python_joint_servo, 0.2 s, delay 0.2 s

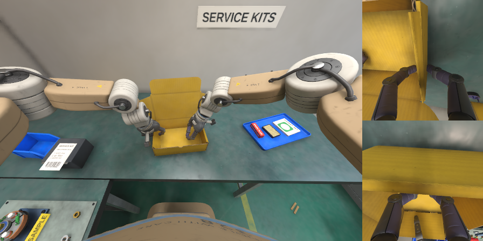R joints 99 3 -126 71 -36 23 -19, 456 -34 819, -1 35 -94, -99 -12 -4, 0, tips 0 -7 146, 0 5 146. L joints 93 17 -105 98 -67 -18 86, 451 127 835, 32 -8 -94, -11 99 -13, 17, tips 0 15 144, 0 -18 145. Torso joints 465. Base. Head 0 48. Camera 102 1 1333, 67 0 -75, 0 -100 0
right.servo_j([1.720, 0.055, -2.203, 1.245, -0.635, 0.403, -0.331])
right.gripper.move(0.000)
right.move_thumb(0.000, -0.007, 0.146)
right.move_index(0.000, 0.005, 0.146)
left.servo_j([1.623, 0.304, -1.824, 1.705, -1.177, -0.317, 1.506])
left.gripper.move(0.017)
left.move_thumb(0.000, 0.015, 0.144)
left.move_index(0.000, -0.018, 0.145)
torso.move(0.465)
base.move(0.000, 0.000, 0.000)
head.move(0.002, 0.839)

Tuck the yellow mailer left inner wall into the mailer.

right.servo_j([1.707, 0.048, -2.211, 1.232, -0.634, 0.403, -0.334])
right.move_thumb(0.000, 0.002, 0.142)
right.move_index(0.000, -0.009, 0.140)
left.servo_j([1.617, 0.305, -1.837, 1.742, -1.182, -0.381, 1.543])
left.gripper.move(0.000)
left.move_thumb(0.000, 0.005, 0.141)
left.move_index(0.000, 0.004, 0.136)
